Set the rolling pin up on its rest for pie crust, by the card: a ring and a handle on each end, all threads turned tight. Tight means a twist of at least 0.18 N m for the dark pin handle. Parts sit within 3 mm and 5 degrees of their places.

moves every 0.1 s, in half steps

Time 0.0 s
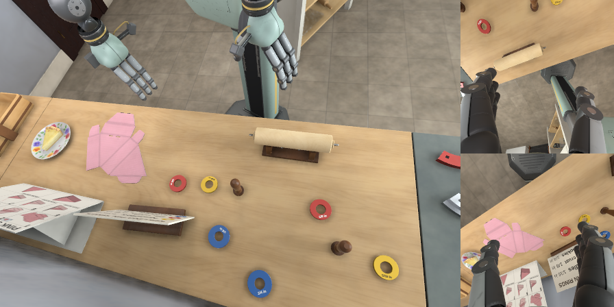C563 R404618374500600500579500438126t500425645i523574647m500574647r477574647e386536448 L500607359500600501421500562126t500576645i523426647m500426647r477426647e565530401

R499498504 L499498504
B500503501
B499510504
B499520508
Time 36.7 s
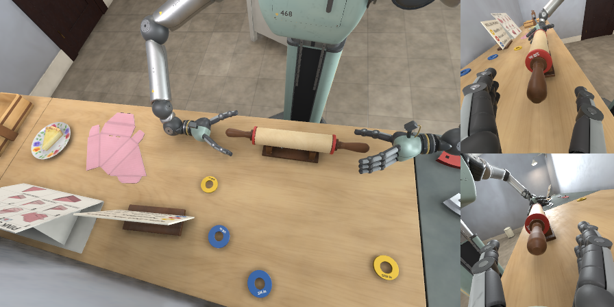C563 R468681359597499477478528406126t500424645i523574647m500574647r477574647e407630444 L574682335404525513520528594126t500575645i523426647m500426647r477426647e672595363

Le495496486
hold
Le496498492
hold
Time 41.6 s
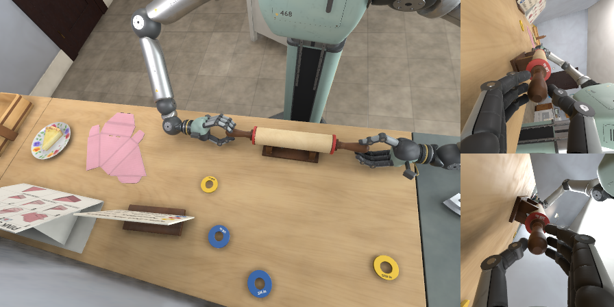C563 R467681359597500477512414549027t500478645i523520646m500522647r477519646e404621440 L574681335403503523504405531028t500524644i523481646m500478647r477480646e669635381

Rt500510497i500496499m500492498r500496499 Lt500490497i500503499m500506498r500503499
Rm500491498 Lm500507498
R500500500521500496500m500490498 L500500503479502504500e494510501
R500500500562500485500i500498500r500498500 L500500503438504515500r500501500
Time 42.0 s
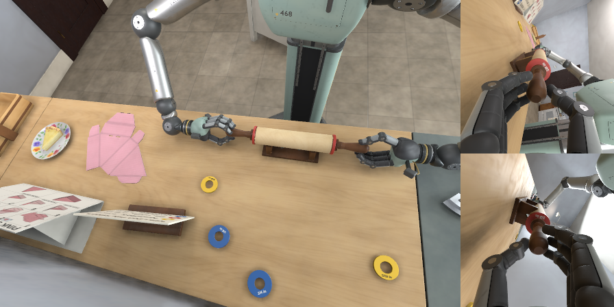C563 R467681359597500477509408538026t500479644i523517645m500523647r477516645e404621440 L574681335403504524507410543027t500523644i523484645m500478646r477483645e669635381

R500498503596502478500m500489497 L502500501404504522500
R500498503607502476500e501506506 L502500501392504525500m500508498
R500498503606500474500 L502500501392504525500
R500498500606500474500 L502500501392504525500
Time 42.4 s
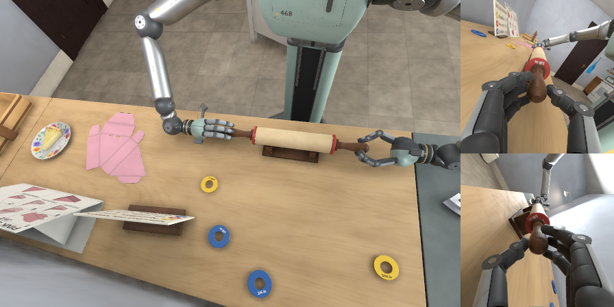C563 R468681359597500477491409461026t500479644i523515645m500523647r477514645e404623442 L574681335403504523521469593027t500522644i523484645m500478646r477484645e671630379

R500500500608500475500 L502500501392504525500
R500498500608500475500 L502500501391506527500
R499498502608502475500 L502500501392506525500
R499498502608500475500 L500498500392504525500
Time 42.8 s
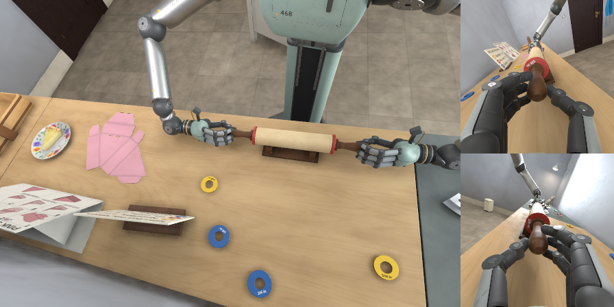C563 R468681359597500477479460411026t500479644i523515645m500523647r477514645e406627444 L574682335403504523523542588027t500522644i523484645m500478646r477484645e672623375

R499500502606500474500e505514496 L499498502392504525500
R500500500608500475500 L500498503392506525500
R500500500607500476500 L500498503392506525500
R499500502607502476500 L500498503394504526500
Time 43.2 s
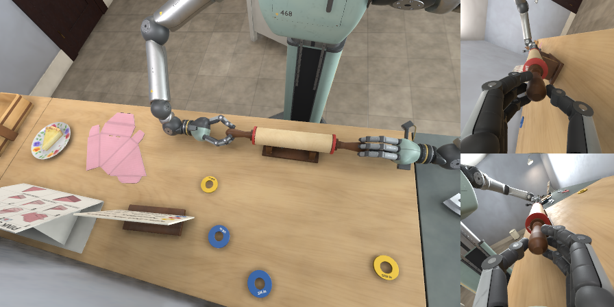C563 R468681359597500478481550416026t500479645i523515645m500522647r477514645e407630444 L574681335403504523508598518027t500521644i523484645m500477647r477484645e673617371

R500500500608502475500t500505499m500494499 L500498503392504525500t500496499m500506499
R500500500606502474500t500501500m500499500e519540492 L500500503392504525500t500499500m500501500
R499500502568500484500t500499500i500501500m500501500r500501500e525544487 L500500503432504516500t500501500i500499500m500500499r500499500
R500500503482498504500m500501500 L500498503519500495500t500501500m500500499
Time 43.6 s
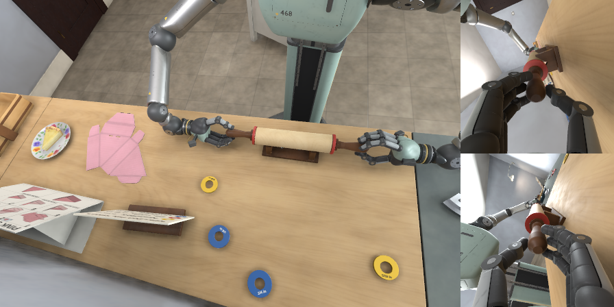C563 R467681359597500477490590457029t500477645i523516645m500523647r477514645e411638443 L574681335403504523495593463029t500522644i523484645m500475647r477483645e672614368

R502500501417498519500t500500499i500502500m500502500r500502500 L500498503582496480500t500502500i500498500m500500499r500498500
R500498503394500526500t500500499i500502500r500502500 L500498503605494475500t500502500i500498500m500499500r500498500
R502500504391500527500t500497499i500505500m500505499r500505500 L500498503608496475500t500505500i500495500m500496500r500495500e501520516
R500500503391500527500t500494500i500509501r500510501 L500498503609496473500t500505500i500493501r500493501
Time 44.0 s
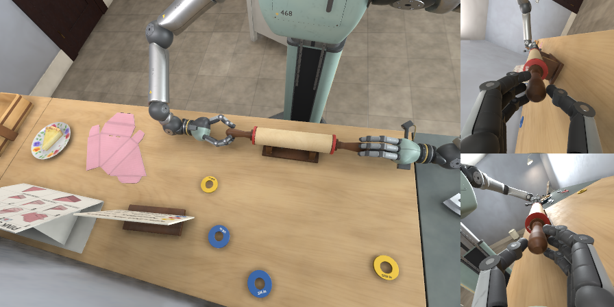C563 R468681359597500477478530407034t500475644i523519645m500526647r477518645e409635444 L574682335403504523513591539035t500525644i523480645m500473646r477480645e673617371

R500498500391498527500t500495500 L499498502609496473500i500493501m500498500r500493501
R500498500392498525500i500506501m500501500r500507501 L500498503608496475500t500503500i500494501r500495501
R500498503392500525500m500499500r500504501 L502498501605496475500i500496501m500501500r500497501
R500498503393500524500i500502501 L500498503605496475500r500498501
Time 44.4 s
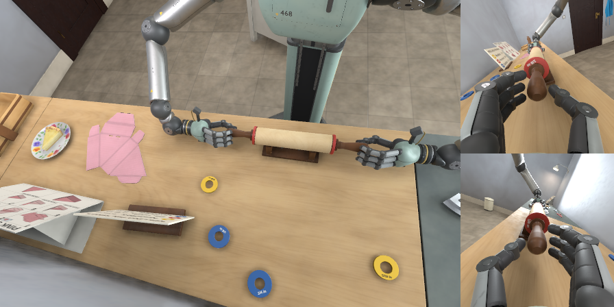C563 R468681359597500477481449416039t500471645i523526646m500528646r477526646e407631444 L574682335403504523524530592039t500529644i523473646m500472646r477474646e672623375

R500498503392500525500 L499498504608496475500e493530515
R499500502394500526500 L499498502606496474500
R499500502394500526500 L500498500606496474500
R500498500392500525500 L500498503608494475500
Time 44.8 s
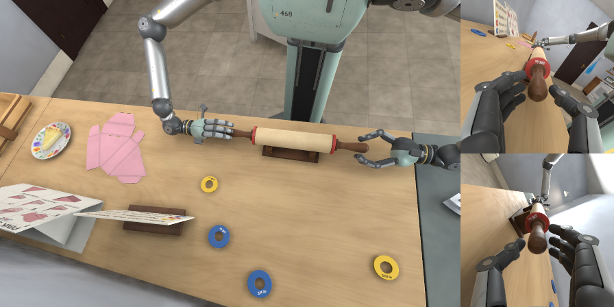C563 R467681359597500477493405470039t500471645i523527647m500527646r477527647e406627444 L574681335403504524520459589039t500529644i523473646m500472646r477473647e671630379

R500498503392498525500t500502500i500496500m500497500r500497500 L500498503608494475500t500498500i500502500m500503500r500503500e487532513
R502498504394498526500t500504500i500495500m500496500r500495500 L500498503608496475500t500496500i500504500m500505500r500505500
R502498501413500521500i500494500m500496500 L500498503586498481500r500505500e484534508
R499500502454502510500t500504500i500494500m500496500r500495500 L500500503544498489500t500496500i500504500m500505500r500505500
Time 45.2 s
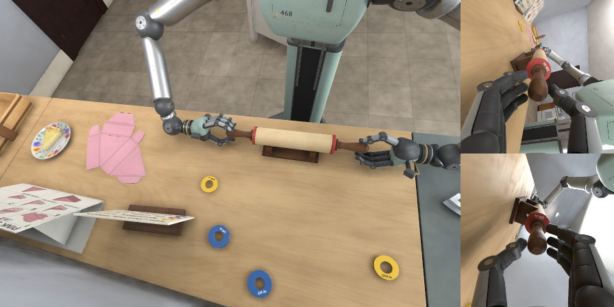C563 R468681359597500477511413548032t500474645i523522647m500524646r477523647e405624443 L574682335403503523505406533032t500526644i523476646m500477646r477478647e668638382

Rt500504500m500496500r500495500 Lt500496500i500504500m500505500r500505500
R500498503500500500500t500504500m500496500 L500498503t500501500i500504500r500503500
Rt500504500m500501500r500498500 Lt500499500i500499500m500501500r500501500
R502500501521500496500t500502499i500498499m500499499 L500498500479502507500t500495499i500501500m500502499r500501499
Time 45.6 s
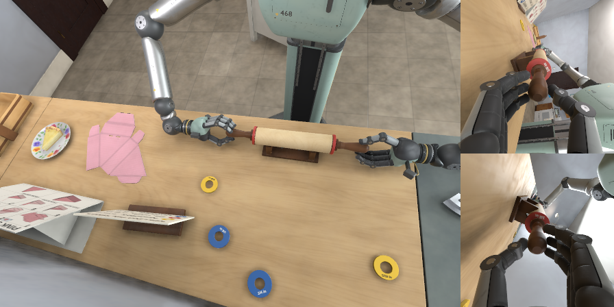C563 R467681359597500477511413547029t500477645i523519647m500523647r477518646e405624443 L574681335403504523504406533029t500526645i523479646m500479647r477481647e667638382

R502500501562500485500t500506498i500496499m500496499r500498499 L499498502438504515500t500490497i500502499m500504498r500503498
R500498503596500478500t500509497i500495498m500493498r500496498e503508500 L500498503404504522500t500490497i500504499m500505498r500504498
R500498503606500474500 L500500503392504525500t500490497i500504499m500506498r500504499
R500498503606500474500i500496499m500492498r500497499 L500500503392504525500
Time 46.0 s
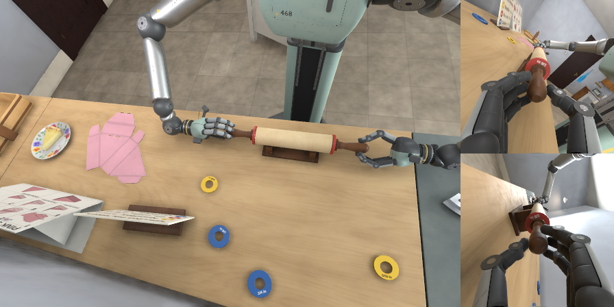C563 R468681359597500477495402479026t500479644i523514645m500523646r477515645e405626444 L574681335403504524519451585027t500523644i523483645m500478646r477485645e669633380

R500500503608500475500r500498500 L502500501392504525500m500508499
R500498500607500476500 L502500501394504526500
R500498500608502475500t500508498m500491498r500499500 L502500501391504527500i500501500m500509498r500501500e509464482
R499498502606502474500r500499500 L500500500392504525500
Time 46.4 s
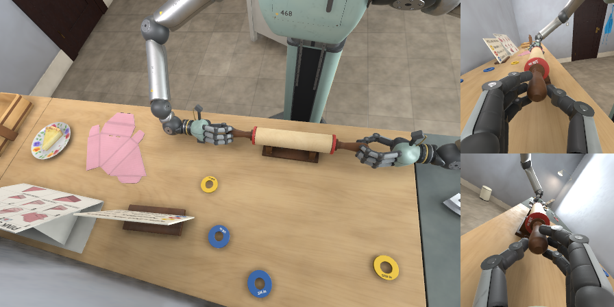C563 R468681359597501477482441421026t500479644i523512645m500523646r477514645e407630444 L574681335403504523523522595027t500522644i523483645m500478647r477486645e672626377

R500498503606500474500e506514495 L499498502392504525500t500491498
R502498501608500475500i500499500m500490498r500499500 L499498502392504525500
R500500500608500475500 L500498503392506525500
R499500502608500475500 L500498503392506525500
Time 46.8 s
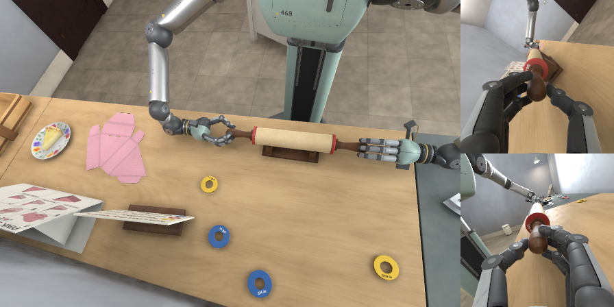C563 R467681359597500477478522405026t500479644i523511645m500523647r477513645e409634444 L574681335403504523514587546027t500522645i523484645m500477647r477487645e673619373

R502500501606500474500 L499498502393504524500i500501500m500511497r500501500
R502498501608502475500t500504499m500495499 L499500502390504524500t500495499m500506499
R500500500607502476500t500501500m500499500e511520496 L500500503392504525500t500499500i500499500m500501500r500499500
R502500501568500484500t500499500i500501500m500501500r500501500 L500500503432504516500t500501500m500499500
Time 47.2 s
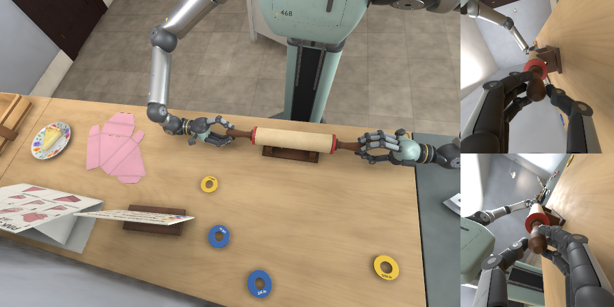C563 R467681359597500477490590457028t500478645i523511645m500523647r477513645e411639443 L574681335403504523495592462028t500522645i523484645m500476647r477487645e672614369

R502500501482500504500 L499498502518500496500t500501500i500498500r500498500
R502500501417500519500t500499500i500502500m500501500r500502500 L499498502583496481500t500502500i500498500r500498500
R500500503395498525500i500502500m500502500r500502500 L500498503605496475500i500498500m500499500r500498500
R500498503391498527500t500497499i500505500m500505499r500505500 L502498504609496473500t500505499i500495500m500496499r500495500
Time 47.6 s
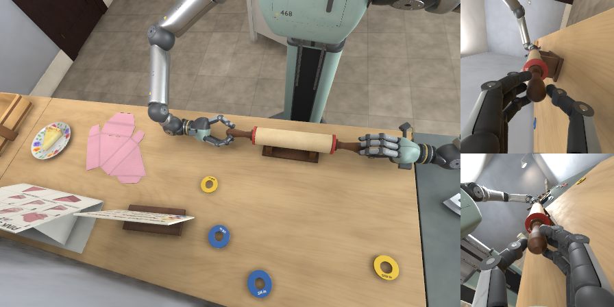C563 R468681359597500478481550415031t500476645i523513645m500525647r477515645e410637443 L574681335403503523508598519031t500524645i523482645m500475647r477485645e673617371

R499498502392500525500t500493499i500512501m500506499r500511501 L500498503608496472500t500506500i500492501m500495500r500490501e501520516
R499498502392500525500t500493500i500513502m500503500r500511502 L500498503609496473500i500492501m500497500r500490502
R500498503392500525500t500496500e488474503 L499498502608494475500m500500501
R500500503392500525500t500500501m500499500r500504501 L499498502605494475500t500501500m500501500r500496501
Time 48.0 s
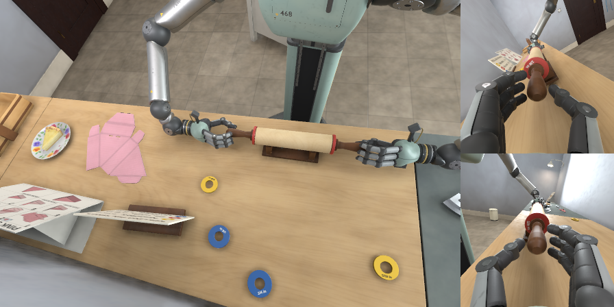C563 R468681359597500477478478405041t500470644i523525646m500529647r477525646e408632444 L574682335403504523521558579040t500529645i523474646m500471647r477475646e672623375

R500498503392500525500i500503500r500502500 L500498503605496475500
R500500503394500526500 L500498503608496475500r500498500e491528511
R499500502391500527500r500501500 L502498501608496475500
R499498502391500527500 L500498503608496475500
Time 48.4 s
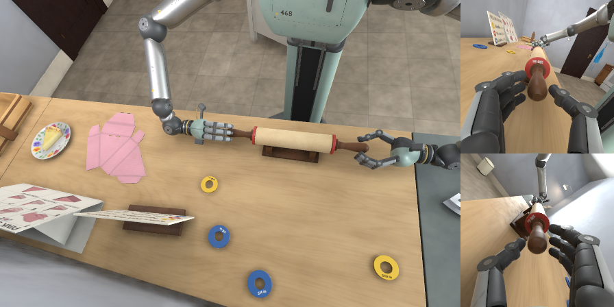C563 R467681359597500477491408461039t500471645i523527646m500528647r477527647e406627444 L574682335403504523521469593039t500529645i523473646m500472647r477473647e671629379

R500498503392500525500 L500498503608496475500
R500498503392500525500t500504500i500497500m500497500r500497500 L500498503608496475500t500497500i500502501m500504500r500503500
R502498501391500527500t500506500i500495500m500495500r500495500 L500498503608496475500t500495500i500504501m500506500r500505500
R502498501412500523500t500506500m500495500r500495500 L499498502588496477500
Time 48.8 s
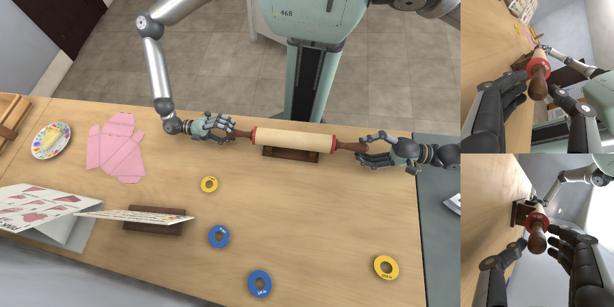C563 R468681359597500477510408539032t500475645i523524646m500525647r477524647e405624443 L574681335403503523507410542032t500526645i523476647m500476647r477476647e668638382

R499498502456500511500t500506500i500496500m500495500r500495500 L499498502546498490500t500495500i500506500m500506500r500505500
R499498502488500503500i500496500m500495500r500496500 L500500503512500497500t500501500i500505500r500505500
R500500503t500502499i500499500m500499500r500499500 Lt500498499i500501499m500501499r500500499
Rt500505498m500498499r500499499 Lt500493498i500502499m500503499r500501499
